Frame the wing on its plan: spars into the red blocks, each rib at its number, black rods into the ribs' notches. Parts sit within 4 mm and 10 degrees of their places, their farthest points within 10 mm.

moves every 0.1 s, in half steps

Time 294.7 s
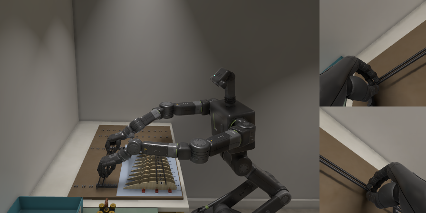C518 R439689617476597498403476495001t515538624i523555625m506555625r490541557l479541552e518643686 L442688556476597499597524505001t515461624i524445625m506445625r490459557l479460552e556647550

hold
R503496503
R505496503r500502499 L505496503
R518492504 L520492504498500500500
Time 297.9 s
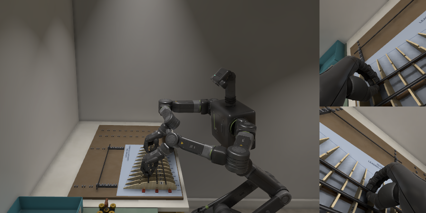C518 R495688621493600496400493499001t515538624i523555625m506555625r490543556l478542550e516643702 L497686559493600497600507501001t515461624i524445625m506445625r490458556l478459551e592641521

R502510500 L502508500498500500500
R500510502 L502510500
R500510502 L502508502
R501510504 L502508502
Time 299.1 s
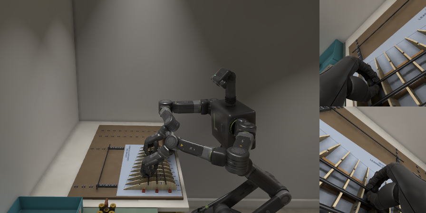C518 R495691620493600496400493499001t515539624i523555625m506555625r490543556l478542550e516645702 L496689559493600496600507501001t515461624i524445625m506445625r490457556l478459551e592642521

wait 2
Rt500505499i500497499m500497499 L504500501t501495499i499503499m500503499
R502500502t500501500i500499500m500499500 Lt499500500i500501500m500501500
R502498502t500499500i500501500m500501500 L503498503t500501500i500499500m500499500
Rt500499500i500502500m500502500 L502498502t500502500i500498500m500498500
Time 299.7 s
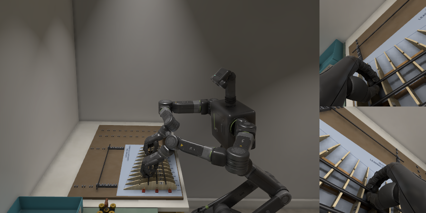C518 R495691620493600496400493499002t514538624i524555625m506555625r490543556l478542550e516645702 L497689559493600496600507501003t515462624i524444626m506444626r490457556l478459551e592642521

R503496503t500498500i500503500m500503500 L502496502t500502500i500498500m500498500
R503494503t500497500i500503500m500503500 L502494502t500503500i500497500m500497500
R502486502i500503500 L502486502i500496500m500496500r500501501l500501501
R500476502i500503500m500503500r500500503l500499501 L502476502t500502500r500501502l501502503
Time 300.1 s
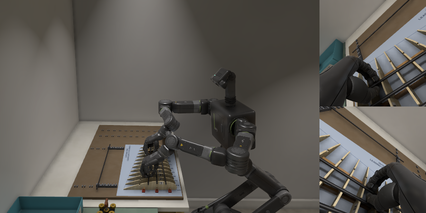C518 R495691620493600496400493499009t514534624i524559625m506559625r490543556l478542550e516644702 L497688559494600496600506501010t515465624i524440626m506440626r490457556l478459551e592642521

R490458500t501499500r500497506l501498505 L491458502500500502500t500502500r500502506l501502505
R475444501500500502500t501499500r500499504l500498504 L477446501501500504500r500501504
R439446499501498506500r500498505l500499506 L443450498500500508500e464482517
R404460497501498513500t500499500r500499505 L409466494502498511500r500500502l500500502e441490528
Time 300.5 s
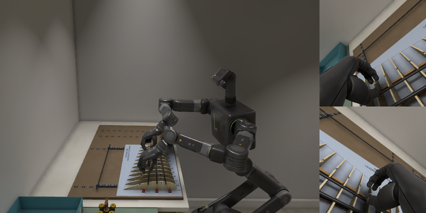C518 R490682620492600496400492499013t515533624i524561625m506561625r490541561l478540555e516639702 L492680559491600497600509501013t515467624i524439626m506439626r490459561l479461556e589639522

R379476494503498515500r500498503l501499504 L384484495501498515500e422498540
R370488494502498517500r500500502l501500502 L374496495500498516500r500500502l500500502e420510546
R368494494500498516500r500500501 L375502493500498518500r500500502e421514552
R370504494500498518500 L375508493502498519500r500500502l500500502e419518560
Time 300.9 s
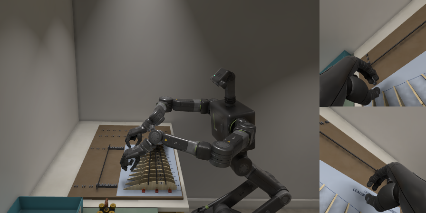C518 R466679619483598498402482497013t515533624i524561625m506561625r490540565l479539559e516638699 L469679557483598497598518503014t515467624i524439626m506439626r490459563l478461558e575639530

R370512494500498518500 L375514493502498519500r500500502
R372522494502498519500 L375522493500498516500
R382524495500498516500 L385524493500496516500r500501501
R400526497501498515500 L403526495501496515500
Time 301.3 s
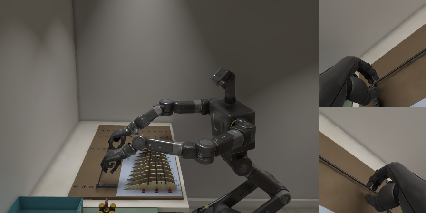C518 R444682617474596499404474496013t515533624i524561625m506561625r490540566l479539559e518641690 L448681556474597498596526504014t515467624i524439626m506439626r490459565l478461559e559644545

R435528498500498510500 L437528498499498512500l501500500
R466528499 L467530501
R490522500 L492520500
L500508502
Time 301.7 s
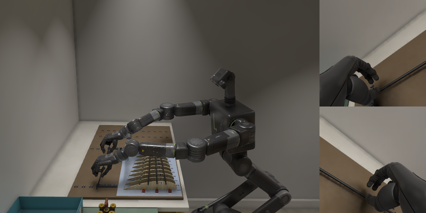C518 R432688617469595499405469495013t515533624i524561625m506561625r490540566l479539559e519645682 L436688555469595498595532505014t515467624i524439626m506439626r490460566l479461559e553648555

R503500503500500502500
R503498503
hold
hold
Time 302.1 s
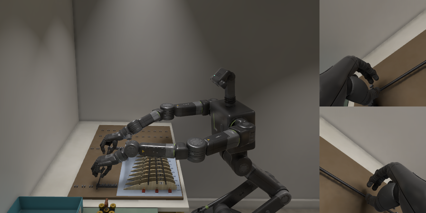C518 R432688617468595499405468495013t515533624i524561625m506561625r490540566l479539559e519645683 L436688555468595498595532505014t515467624i524439626m506439626r490460566l479461559e553648555

hold
L505496503
hold
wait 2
R502508502500500502500 L503508503
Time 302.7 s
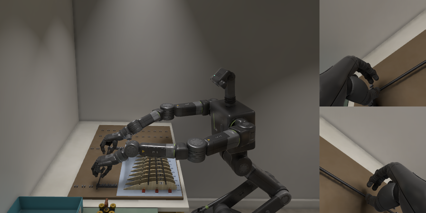C518 R432688617468595499405468495013t515533624i524561625m506561625r490540566l479539559e519645683 L436688555468595498595532505014t515467624i524439626m506439626r490460566l479461559e553648555

R502520502 L502522502500500502500
R502530502 L501530504
R501528504 L501528504
R503516503 L503516503
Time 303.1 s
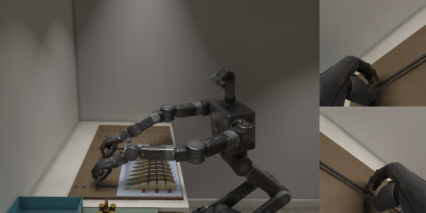C518 R432693617468595499406468495013t515533624i524561625m506561625r490540566l479539559e520647682 L435693555467595498594533505014t515467624i524439626m506439626r490460566l479461559e553651555

R503504503
hold
hold
hold
Rt500504500i500495500m500495500 Lt500496501i500506500m500506500
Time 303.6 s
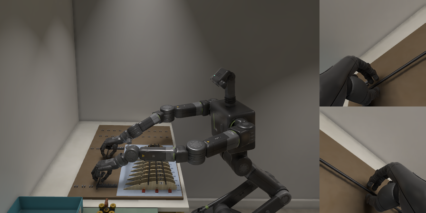C518 R432694617467595498406467495013t515533624i524561625m506561625r490540566l479539559e520648682 L436694555467594498594533505014t515467624i524439626m506439626r490460566l479461559e553651555

hold
Ri500495500m500495500 Lt500495500i499506499m500506499
Rt500503500i500495500m500495500 Lt500494500i499506500m500506500
Rt500503500i500495500m500495500 Lt500494500i500502500m500501500
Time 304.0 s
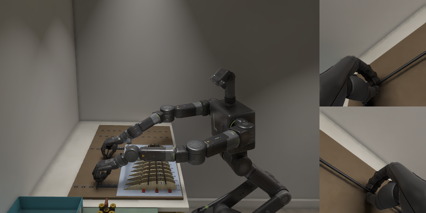C518 R432694617467595498406467495005t515536624i524556626m506556625r490540566l479539559e520648682 L436694555467595498594533505004t515463625i524444626m506444626r490460566l479461559e553651555

Rt500499500i500499499m500499499 Lt500496499i500502499m500502499
Rt500504498i499497498m500498498 Lt501492496i499503498m499504497r500499498l500500499
Rt501509497i498496498m500496497r500500497l500500497 Lt501488495i498506497m499507496r500500497l500500497
Rt501511496i498494498m500495497 Lm499506497r500500497l501500497
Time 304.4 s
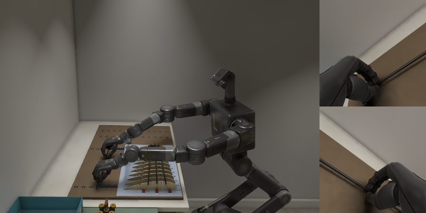C518 R432694617467595498406467495002t515537624i524555625m506555625r490540565l479539559e520648682 L436694555467595498594533505002t515462624i524445625m506445625r490460564l479461558e553651555

Rt501510497r500500497 Li499506498m500506497r500500497
R503492503r500500497l501501498 L503490503r500500497l501499498
R503482503m499495498l501501498 L503480503r500500497l500500498
R503472503r500500497l501501498 L503470503
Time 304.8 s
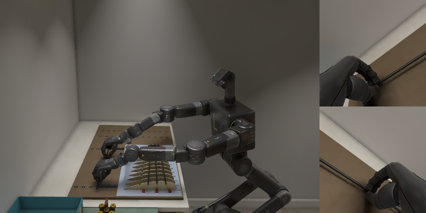C518 R432694617468595499406467495001t515538624i523555625m507555625r490540561l479540556e520647682 L435693555467595498594533505001t515462624i524445625m507445625r490460561l479460555e553651555

R503466503r500500497l500500498 L505466503r500499497l500500498
R501472504 L503472505
R501482504r500501498l500500498 L503482505
Lr500499498l500499498
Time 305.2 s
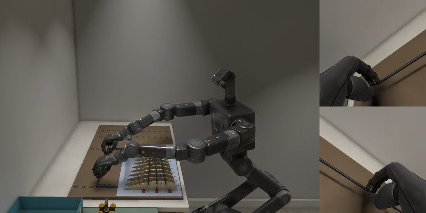C518 R432689617467595498406467495001t515538624i523554625m506554625r490540558l479540553e519645683 L436688555467594498594533505001t515462624i524445625m507445625r490459558l479460553e553649555

hold
Rr499501499l500501499
R506496501 L506496501500500498500t502488496r499499499l500499499
R518492504499500494500 L518490504500500492500
R534486505500502484500r500501499 L532484505500500484500e505476489
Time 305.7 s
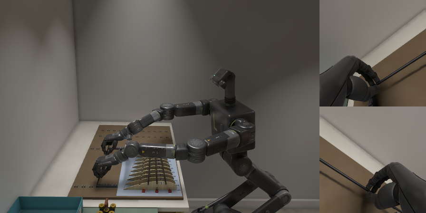C518 R433688617468595499405468495001t515538624i523554625m506554625r490541557l478541552e519645683 L436688555469595498595531505001t515462624i524445625m507445625r490458556l478459551e553648554

R556476506498502471500 L554472506500502471500
R576468507499502459500 L572464506500502461500
R599466507499502449500 L590460508501504449500
R611470508501504441500 L602466510500504443500
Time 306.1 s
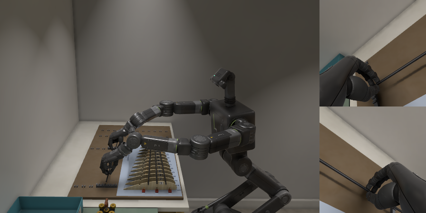C518 R447684617492600498400492497001t515538624i523554625m506554625r490542556l478541551e518640687 L449683556492600499600508504001t515462624i524445625m507445625r490458556l478459551e556641550

R619484510499504438500 L608478511499504438500
R619498510500504436500e500506502 L608492510500504436500
R617514509500502436500 L606508511500504436500
R613524508499502438500 L602520510499504438500
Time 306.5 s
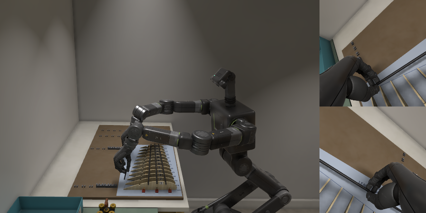C518 R467682619526597497403526499001t515538624i523554625m506554625r490542556l478541551e518639690 L468681557526597498597474502001t515462624i524445625m507445625r490458556l478459551e556636550

R596530509499502449500 L586526509497504448500e491498514
R576530507499502459500 L568528507499504459500
R548530504500502473500 L542526505499502475500
R526526504 L523526505501500486500
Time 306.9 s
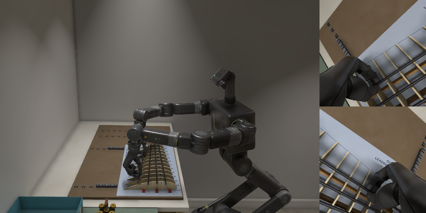C518 R486688620555583496417555500001t515538624i523554625m506554625r490542556l478541551e517645691 L484686558555583497583445500001t515462624i524445625m507445625r490458556l478459551e555636550

L509516504
R503506503
hold
hold
R502500502498500498500 L502500502
